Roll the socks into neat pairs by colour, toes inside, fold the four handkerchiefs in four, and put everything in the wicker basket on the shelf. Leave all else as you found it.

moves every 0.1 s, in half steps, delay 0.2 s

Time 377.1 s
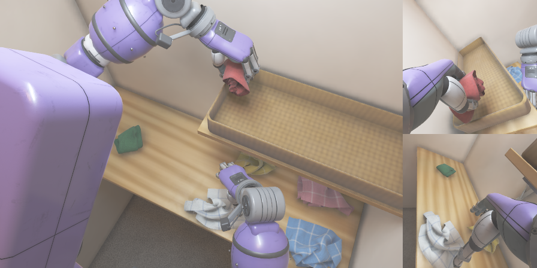C560 R504693318500600500459500591096t515488623i521606624m504607625r487607622e511687237 L510631362513599495407514535019t515470624i521435625m504437625r488441622e420613349

L512554493507508512500e525504491
L496566498507506512500e505516497
L493562499507504512500e503518498
L497540499e503512501
hold
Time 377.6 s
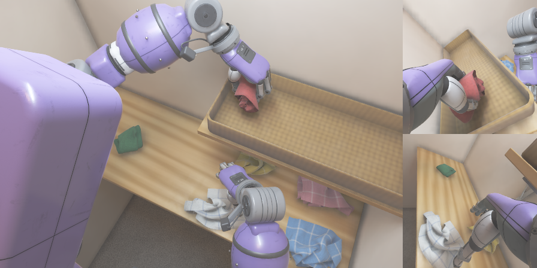C560 R504693318500600500459500591096t515488623i521606624m504607625r487607622e511686237 L514643360502600500410502543019t515470624i521435625m504437625r488441622e428615345

L500500500500500500500
hold
hold
hold
hold
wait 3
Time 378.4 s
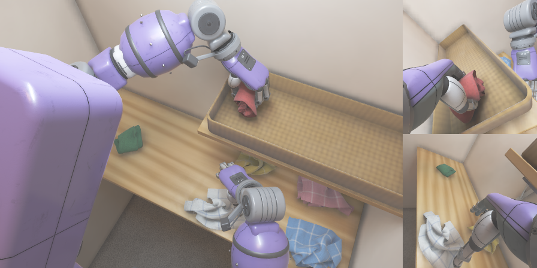C560 R504693318500600500459500591096t515488623i521606624m504607625r487607622e511686237 L514646360500600500410500543019t515470624i521435625m504437625r488441622e428615345

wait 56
L498508501
L497514502499500498500
L495520503498500497500
L495518503
L497520502498500497500
L497518502
hold
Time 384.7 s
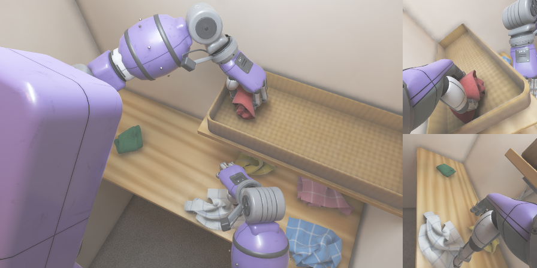C560 R504693318500600500459500591096t515488623i521606624m504607625r487607622e511686237 L513649360502600499410502543019t515470624i521435625m504437625r488441622e425619346

hold
L500502500
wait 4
L502502499r500499500
L503500498t500501500i500499500m500499500r500496500
L505500497t500507500i500494500m500492500r500490500
L505500497t500503500i500498500m500497500r500493500
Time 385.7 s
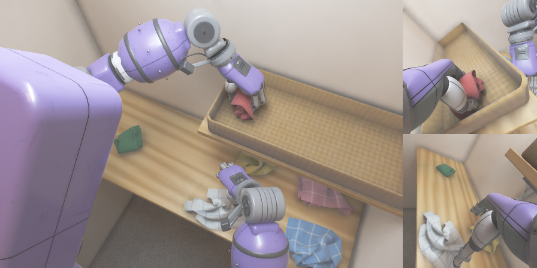C560 R504693318500600500459500591096t515488623i521606624m504607625r487607622e511686237 L512651360503600499410503543019t515470624i521435625m504437625r488441622e425620346

L505500497t500508500i500494500m500493500r500490500
L506500499t500504500i500499500m500499500r500496500
L506500499t500510500i500493500m500493500r500492500
L503500498t500505500i500499500m500498500r500498500
L505500497t500510499i500493500m500493500r500494499
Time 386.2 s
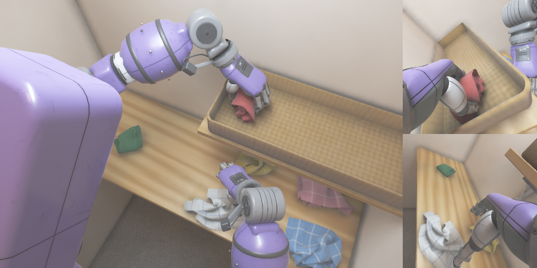C560 R504693318500600500459500591096t515488623i521606624m504607625r487607622e511686237 L514651360503600499410503543032t515477624i521430625m504430625r487429622e426620346

L505500497t500503500i500498500m500498500r500498499
L505500497t500505500i500492500m500493500r500493500
L503498498t500500501i500497500m500497500r500497500
L503492498t500505500i500492500m500492500r500492500
L503486498t500501500i500498500m500498500r500498500
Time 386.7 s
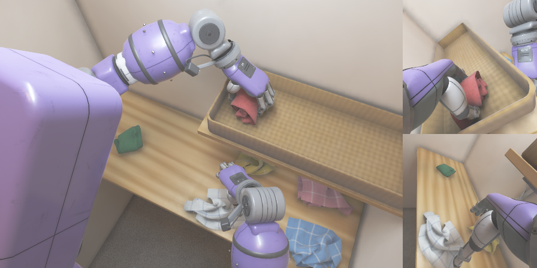C560 R504693318500600500459500591096t515488623i521606624m504607625r487607622e511686237 L515651359503600499410503543049t515486624i521422625m504422625r487422622e427620345

L503482498t500505500i500494500m500494500r500494500
L503482498t500502500i500499500m500498500r500498500
L502482499t500504500i500496500m500496500r500495500
L502480499t500502500r500498500
L500472500498498497500t500503500i500497500m500497500r500497500
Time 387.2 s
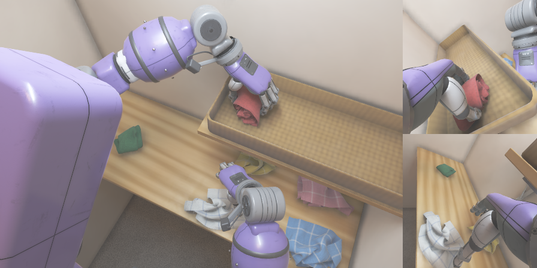C560 R504693318500600500459500591096t515488623i521606624m504607625r487607622e511686237 L516648359503600499410503543059t515490625i521416626m504416625r487416622e428618345

L498462501497498495500i500498500r500498500
L496458500498496492500t500503500i500497500m500497500r500497500
L496456500498494492500t500503500r500497500
L496458500496494493500i500498500m500498500
L497458502497496495500t500503500i500498500m500498500r500498500
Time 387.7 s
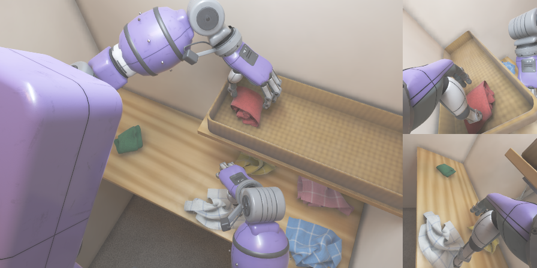C560 R504693318500600500459500591096t515488623i521606624m504607625r487607622e511686237 L516639358507600497409508541067t515494625i521412626m504412625r487411622e427614346

L496458500497496495500t500502500
L496460500496496493500
L496476500
L498490501499498498500
hold
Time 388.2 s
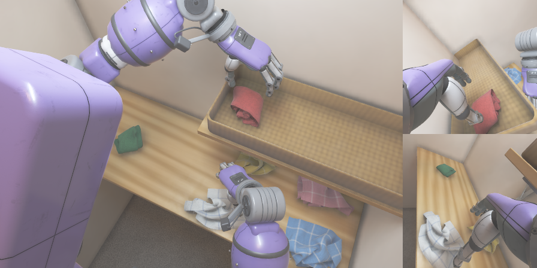C560 R504693318500600500459500591096t515488623i521606624m504607625r487607622e511686237 L515629358512599495408513537072t515497625i521410626m504410625r487409622e425612347

hold
L471502514500488500500t500503500i500496500m500496500r500496500e459502516
L442504528500478500500
L422504537500470500500t500507500i500493500m500493500r500493500
L426506535500470500500t500503500i500497500m500497500r500497500
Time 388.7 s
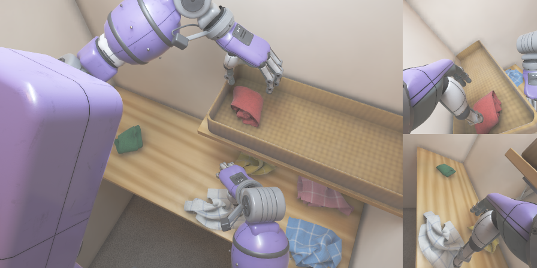C560 R504693318500600500459500591096t515488623i521606624m504607625r487607622e511686237 L513628359513599495407514534073t515498625i521409626m504409625r487408622e422611348

L427504534500470500500t500507500i500494500m500493500r500494500
L431506532500472500500t500503500i500497500m500497500r500497500
L431508532498470501500t500505499i500495499m500494500r500494500
L430512535499468503500t500503499e426502503
L434516533499468503500t500504499i500496499m501495500r500496500e431498500
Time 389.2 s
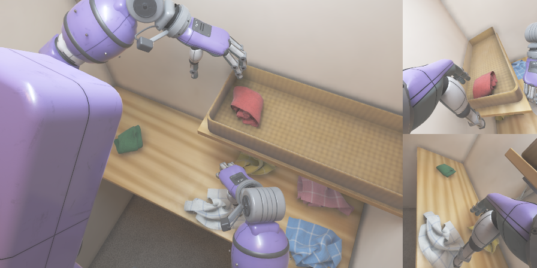C560 R504693318500600500459500591096t515488623i521606624m504607625r487607622e511686237 L493630369514599500401514506091t515506625i521400626m503400625r487400622e396616353

L435518532500468504500t500502500i500498500m501499500r500499500
L435516532500468504500t500503499i500497499m500497500r500497500
L439514530499470503500
L461510520499480503500
Li500497499m500499500
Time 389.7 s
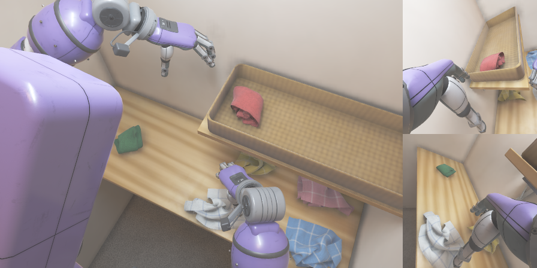C560 R504693318500600500459500591096t515488623i521606624m504607625r487607622e511687237 L476633378511599503403511478096t515511623i521396625m504395625r487395622e380616352

hold
L502500499
L500500500
Le512524500
Le526548501
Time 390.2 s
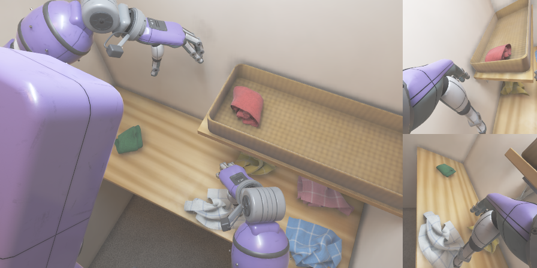C560 R504693318500600500459500591096t515488623i521606624m504607625r487607622e511687237 L472634379510599503405510472096t515512623i521396625m504394625r487393622e378616352

Le534564499
Le542564497
Le547560494
Le552560491
Le558558488
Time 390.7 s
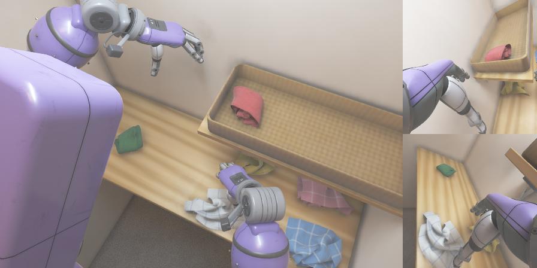C560 R504693318500600500459500591096t515488623i521606624m504607625r487607622e511687237 L472634379510599503405511472096t515512623i521395625m504394625r487393622e385628352

Le562552483
Le567546480
Le570540477
Le573536475
Le577528473
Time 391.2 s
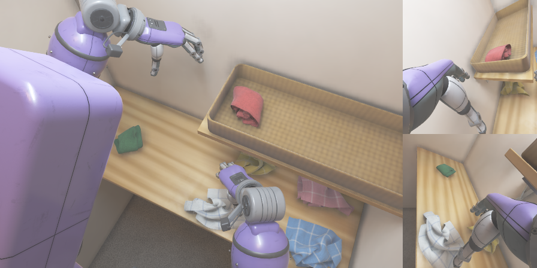C560 R504693318500600500459500591096t515488623i521606624m504607625r487607622e511686237 L472634379510599503405511472096t515512623i521395625m504394625r487393622e399642348

Le557518479
hold
hold
hold
L486522499500488500500e469520497
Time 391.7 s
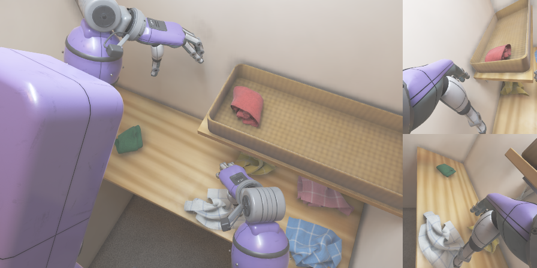C560 R504693318500600500459500591096t515488623i521606624m504607625r487607622e511687237 L472635379510599503405510472096t515512623i521395625m504394625r487393622e414648343

L472544495500474500500e437540494
L460560495501468497500e416548490
L462560494501468497500e417542487
L464558493501468497500e434540480
L464560493500468500500
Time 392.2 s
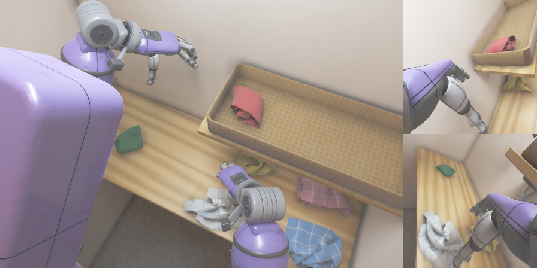C560 R504693318500600500459500591096t515488623i521606624m504607625r487607622e511686237 L467643379510599505411512456096t515512623i521395625m504394625r487393622e399656341

L465556495500470500500
L465558495500470500500
L465558495502468499500
L465556495502468499500
L462558494500468500500
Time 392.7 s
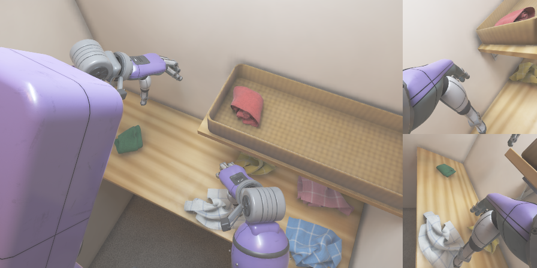C560 R504693318500600500459500591096t515488623i521606624m504607625r487607622e511687237 L458657377509599508425512435096t515512623i521395625m504394625r487393622e390665335

L462558494500468500500
L463558496502470499500
L465558495502470499500
L464558497500468500500
L464558502497468499500
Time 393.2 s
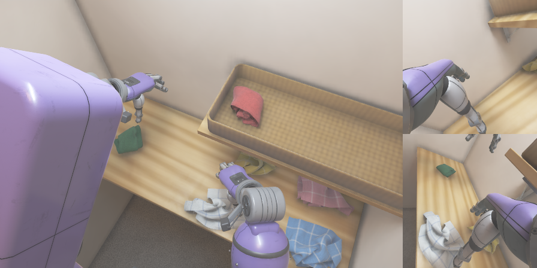C560 R504693318500600500459500591096t515488623i521606624m504607625r487607622e511687237 L449671376507599512446514417096t515512623i521395625m504394625r487393622e382675324

L464558505496468500500
L462558506497468502500
L462558506497468502500e499522457
L464558505498470501500e504524454
L464558505498470501500
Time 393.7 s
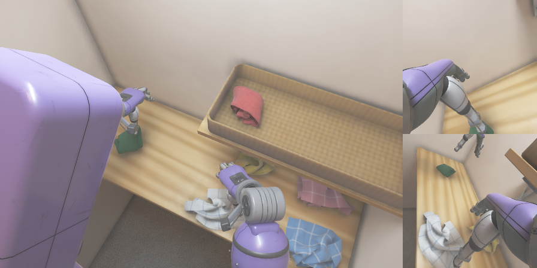C560 R504693318500600500459500591096t515488623i521606624m504607625r487607622e511686237 L438687377504599511474512404096t515512623i521395625m504394625r487393622e377682311

L464558505498468501500
L462558506498468501500
L464556505496470500500
L464556505496470500500
L464556505498468501500
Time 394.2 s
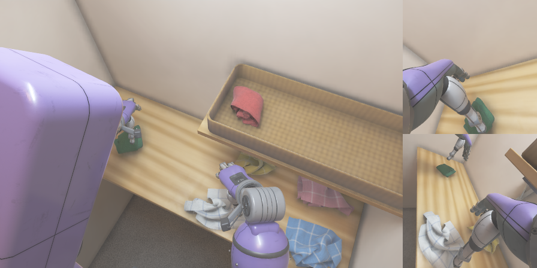C560 R504693318500600500459500591096t515488623i521606624m504607625r487607622e511687237 L430701378501599510498510401096t515512623i521395625m504394625r487393622e377686302

L463558503498468501500
L465554504498470501500
L479536503498482501500
L492514502
hold
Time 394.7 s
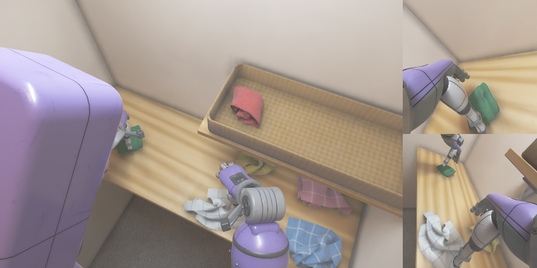C560 R504693318500600500459500591096t515488623i521606624m504607625r487607622e511687237 L420715379499600507525507403096t515512623i521395625m504394625r487393622e379689296

L500498500500500500500
L500502500
L497516499500496500500
L496532498497494499500
L496542498497492499500
L496542500497494499500t500499501i500499500m500501500r500501500
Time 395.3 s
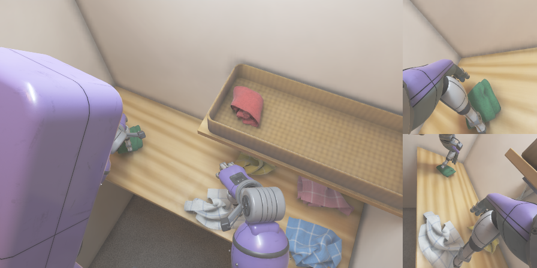C560 R504693318500600500459500591096t515488623i521606624m504607625r487607622e511687237 L419720379498600506530506405096t515512623i521395625m504394625r487393622e380689295

L497534499500496500500
L497524499500498500500i500501501m500502500r500502500
L499518498
L500514500t500497501i500504501m500502500r500502500
L502510499t500494502i500501500m500501500r500502500
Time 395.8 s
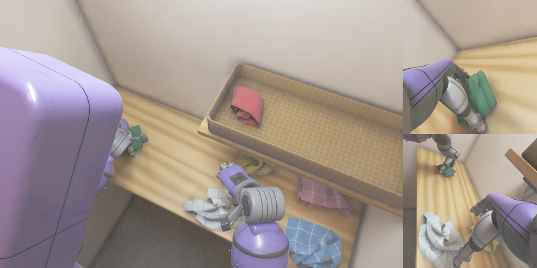C560 R504693318500600500459500591096t515488623i521606624m504607625r487607622e511687237 L418728378498600505533505406096t515511623i521396625m504395625r487395622e381690293

Lt500487503i500502501m500502500r500505500
L500500500t500497500i500500499m500504500
Lt500491501i500501500r500504500
Lt500504499i500498499m500501500r500501500
Lt500499499i500503499m500505500r500504500
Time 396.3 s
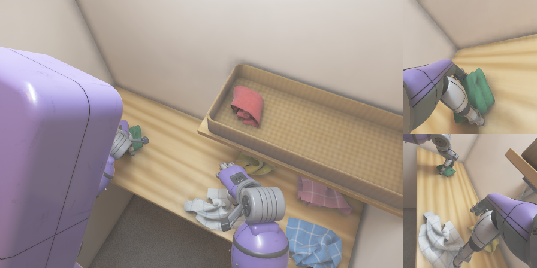C560 R504693318500600500459500591096t515488623i521606624m504607625r487607622e511687237 L418729378498600505533505406086t515502625i521402626m504399625r487401622e381690292

Li500503499r500504500
Li500504500m500505500r500504500e493498504
Lt500497500i500504500m500505500r500504500
Lt500492501i500505501m500502500r500506500
Lt501477500i500513501m500506500
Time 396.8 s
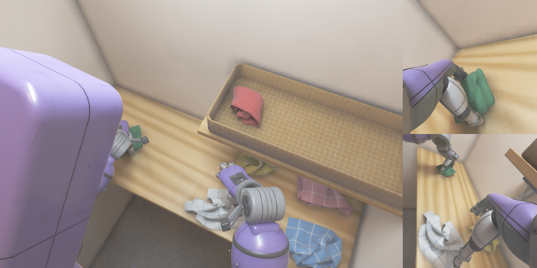C560 R504693318500600500459500591096t515488623i521606624m504607625r487607622e511687237 L418729378498600505533505406080t515500624i521405625m504405625r487406622e380690293

L500500500503500501500t500497500i500503500m500504500
Lt500500499i500501499m500505500r500503500
Lt500504499i500500499m500505500r500505500
Li500503500m500505500
L502500499t500492500i500505500m500503500r500505500
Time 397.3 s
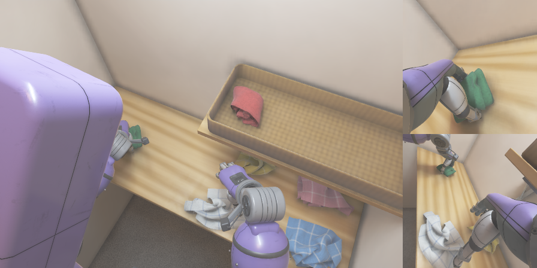C560 R504693318500600500459500591096t515488623i521606624m504607625r487607622e511687237 L418729378498600506533506406065t515492625i521412625m504411625r487412622e380690293

Lt501473496i500516499m500508499r500505500
Lt503457488i500525496m500513497r500505500
Lt504457484i500527494m500517497r500507500
Lt503475490i500519495m500515497r500511500
Lt501494499i500511498m500510500r500512500
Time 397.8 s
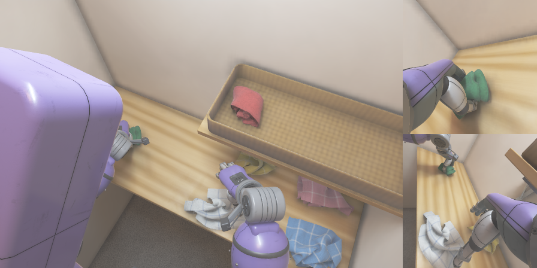C560 R504693318500600500459500591096t515488623i521606624m504607625r487607622e511687237 L418729378498600506533507406011t517456617i521433623m504427623r487420622e380690293

L499500498t500498501i499509498m500505500r500510500
Lt499503503i499505500m500501501r500504500
Lt498512504i500500501m500498501r500499500
Lt498518505i500495502m500496502r500496500
Lt499517503i500494501m500496501
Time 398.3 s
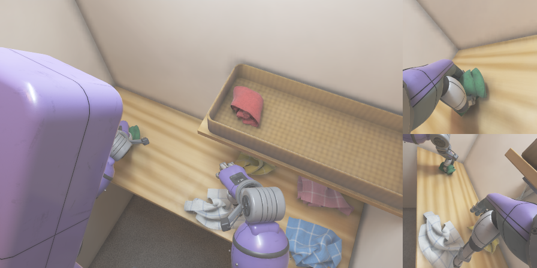C560 R504693318500600500459500591096t515488623i521606624m504607625r487607622e511687237 L418729378498600506533507406013t516461621i521434624m504433624r487432622e380690292

Lt499514502
Lt500505501i500498500m500499500
Lt500501500
Lt500498500
hold
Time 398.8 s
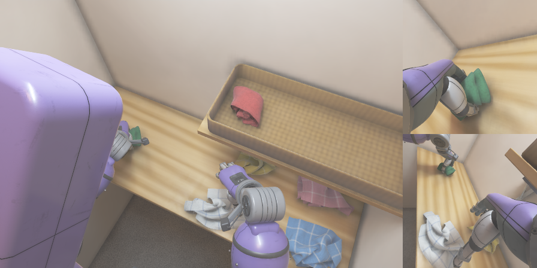C560 R504693318500600500459500591096t515488623i521606624m504607625r487607622e511687237 L418729378498600506533507406034t515478624i521429626m504429625r487429622e380690292

L500490500503500501500t500499500
L500478500503502501500
L500470500
L502470499503504501500
L511460499505514502500
L518452495507526501500
L522446494507534501500
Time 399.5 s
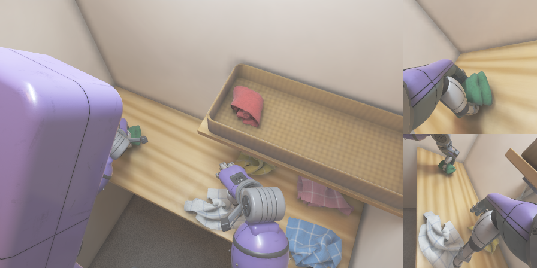C560 R504693318500600500459500591096t515488623i521606624m504607625r487607622e511687237 L418723378498600509531509405034t515478625i521429626m504429625r487429622e379690293

L522446494508534502500
L523446496508532502500
L523444496509534500500
L521446497509534500500e466482521
L519450496507530501500e469482522
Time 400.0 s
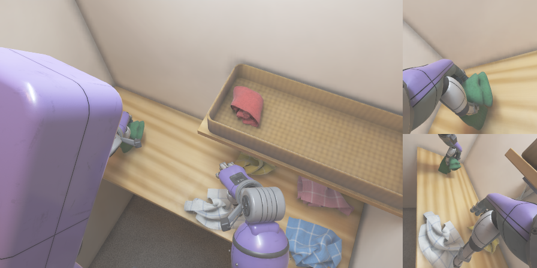C560 R504693318500600500459500591096t515488623i521606624m504607625r487607622e511687237 L424710377499599516506516401034t515478625i521429626m504429625r487429622e373688295

L515466498504520500500e481488515
Le494496506
hold
hold
hold
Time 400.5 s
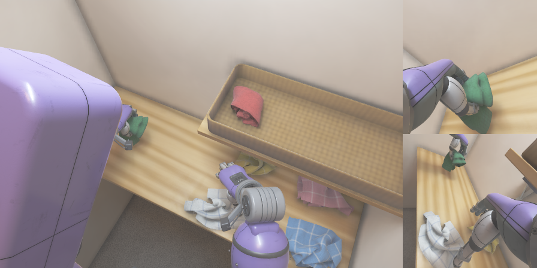C560 R504693318500600500459500591096t515488623i521606624m504607625r487607622e511686237 L428701377503598521485521403034t515478625i521429626m504429625r487429622e367685298

hold
hold
hold
hold
hold
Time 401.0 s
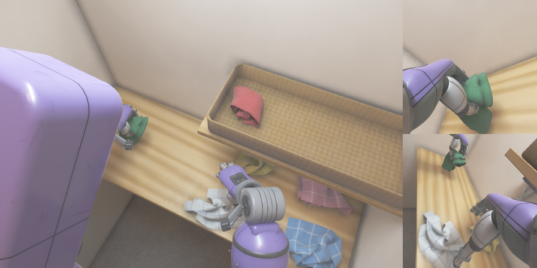C560 R504693318500600500459500591096t515488623i521606624m504607625r487607622e511686237 L428701377503598520485521403034t515478625i521429626m504429625r487429622e367685299

hold
hold
hold
hold
hold
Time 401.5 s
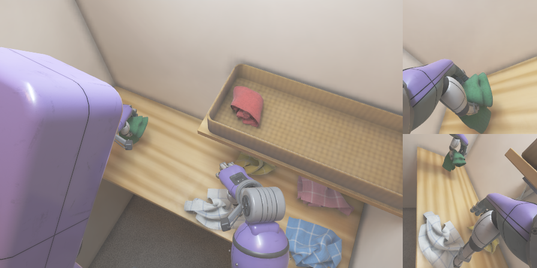C560 R504693318500600500459500591096t515488623i521606624m504607625r487607622e511686237 L428701377503598520486521403034t515478625i521429626m504429625r487429622e367685298

hold
hold
hold
hold
hold
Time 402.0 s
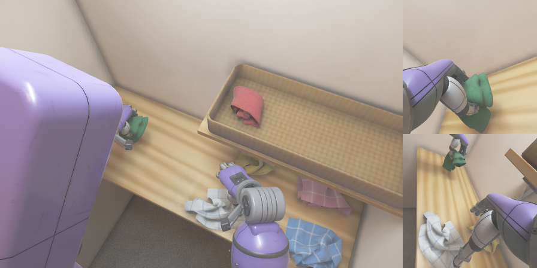C560 R504693318500600500459500591096t515488623i521606624m504607625r487607622e511686237 L428701377503598520486521403034t515478625i521429626m504429625r487429622e367685298

hold
hold
L513476499502512499500t500499500i500501500m500501500r500501500
L525452500505524497500t500498500i500502500m500502500
L534436499507530496500t501492499i500504499r500506500
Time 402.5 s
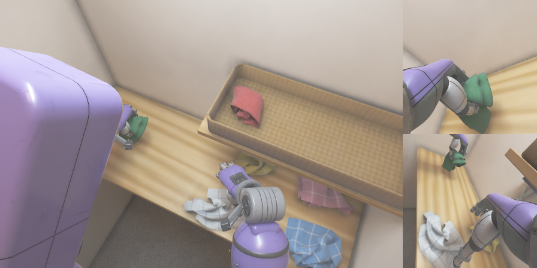C560 R504693318500600500459500591096t515488623i521606624m504607625r487607622e511686237 L428701377503598520486521403034t515478625i521429626m504429625r487429622e367685298

L534440499505530497500t501485497i500509498m500504499
L534440499505530497500t502479494i500512497m500506498r500505500
L535438501505532497500t501485496r500503500
L535438501507530496500t500493498i500505499m500503500r500503500
L532438500507530496500t500498500i500503500r500503500
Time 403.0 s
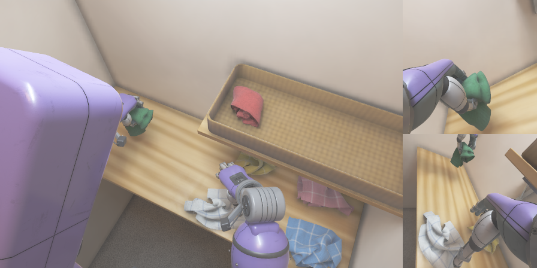C560 R504693318500600500459500591096t515488623i521606624m504607625r487607622e511686237 L437685377511596524461526412013t516464622i521437624m504434624r487435622e366680309

L534440499505530497500t500499500
L533438502505532497500t499500500i500503500r500502500
L533440502505530497500t499501500i500502499m500500501r500500499
L534440499504530495500t499504501i500499500m500499501r500497500
L535440496504528495500t499506502i500498501r500495500
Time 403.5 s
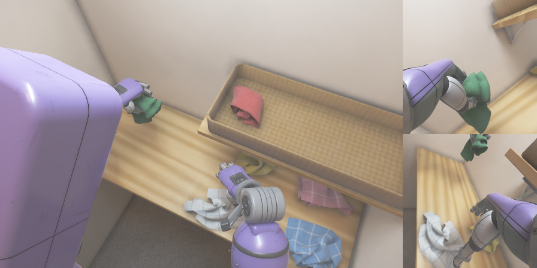C560 R504693318500600500459500591096t515488623i521606624m504607625r487607622e511686237 L445671377519595525442531425014t516465623i521436625m504435624r487438622e366674318

L535440496502528496500t499505501i500498501
L536438494502528496500t500504501
L536438494501528497500
L536440494501526497500
L534440495500526496500t500499500
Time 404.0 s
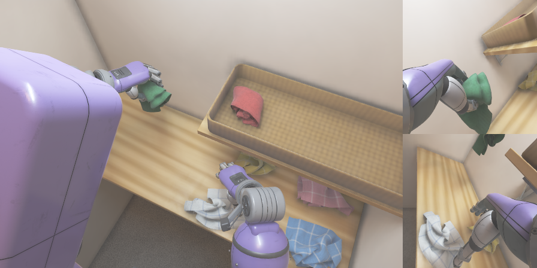C560 R504693318500600500459500591096t515488623i521606624m504607625r487607622e511686237 L455654376529593521425536445023t515473625i521434626m504435625r487434622e372665331

L536440494502526495500
L536440494502526496500
L536438494502528496500
L536438495501528497500
L536442495501526497500
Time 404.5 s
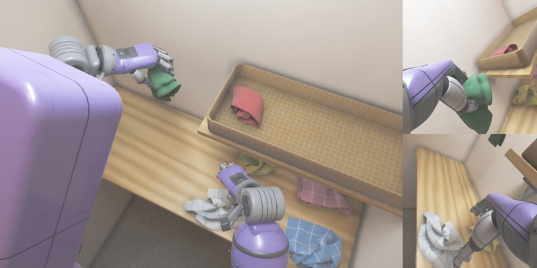C560 R504693318500600500459500591096t515488623i521606624m504607625r487607622e511686237 L464638374536592515415538464023t515473625i521434626m504435625r487433622e381656340

L537442493501526497500
L549454489501526497500
L562470483501524497500
L570480481500524500500
L571480478500524500500
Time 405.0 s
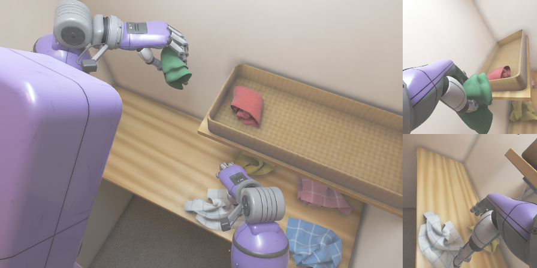C560 R504693318500600500459500591096t515488623i521606624m504607625r487607622e511686237 L474625372540592507410540484023t515473625i521434626m504435625r487433622e391648346

L569480479500524500500
L571480478501524497500
L570488477501518497500
L567498476
L566502474500506500500e535482496
